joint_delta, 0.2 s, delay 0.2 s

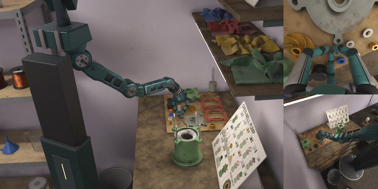R joints 32 39 49 -10 -48 -164, 559 -315 28, 1 0 -100, -73 69 -1, 12, tips 0 -14 152, 12 7 153, -13 7 152. Torso joints 754. Base. Camera -928 -947 1041, 75 46 -47, 48 -87 -8

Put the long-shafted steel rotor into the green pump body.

R497460569504467497505t500500500i506503503m500501500 B500500500
